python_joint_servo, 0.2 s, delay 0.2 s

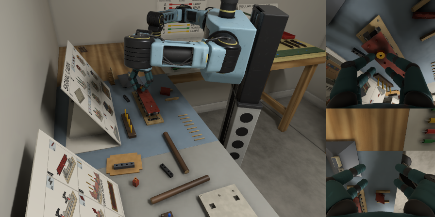R joints 79 58 -78 130 -93 96 44, 364 -178 100, 0 0 -100, -89 -46 0, 57, tips 19 -37 119, 19 36 119, -19 36 119, -19 -36 119. L joints 95 22 -101 110 -91 94 -102, 388 68 72, 3 24 -97, -99 15 1, 22, tips 19 20 131, 19 -19 131, -19 -19 131, -19 19 131. Torso joints 682. Base. Camera 192 947 588, 8 -81 -58, -99 -13 4
right.servo_j([1.379, 1.017, -1.366, 2.273, -1.627, 1.667, 0.764])
right.gripper.move(0.057)
right.move_thumb(0.019, -0.037, 0.119)
right.move_index(0.019, 0.036, 0.119)
right.move_middle(-0.019, 0.036, 0.119)
right.move_ring(-0.019, -0.036, 0.119)
left.servo_j([1.662, 0.388, -1.761, 1.914, -1.589, 1.633, -1.779])
left.gripper.move(0.022)
left.move_thumb(0.019, 0.020, 0.131)
left.move_index(0.019, -0.019, 0.131)
left.move_middle(-0.019, -0.019, 0.131)
left.move_ring(-0.019, 0.019, 0.131)
torso.move(0.682)
base.move(0.000, 0.000, 0.000)

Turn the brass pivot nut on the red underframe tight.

right.servo_j([1.375, 1.018, -1.369, 2.273, -1.632, 1.663, 0.763])
right.move_thumb(0.019, -0.036, 0.119)
right.move_index(0.019, 0.037, 0.119)
right.move_middle(-0.019, 0.037, 0.119)
right.move_ring(-0.019, -0.037, 0.119)
left.servo_j([1.619, 0.418, -1.729, 1.818, -1.397, 1.607, -0.851])
torso.move(0.684)
